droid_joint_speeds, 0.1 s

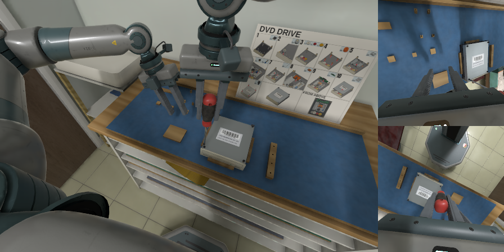R joints 129 2 -105 108 -55 68 77, 419 103 202, 1 1 -100, -30 95 1, 32. L joints 93 63 -91 120 -75 71 54, 506 238 79, -1 -40 -92, -2 -92 40, 50. Torso joints 589. Camera 126 32 510, 59 25 -77, 39 -92 0

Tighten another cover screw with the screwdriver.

[-0.36, 0.06, 0.37, 0.00, -0.26, 0.36, -1.92, 0.82, 0.00, 0.00, 0.00, 0.00, 0.00, 0.00, 0.00, 0.61, -0.001]
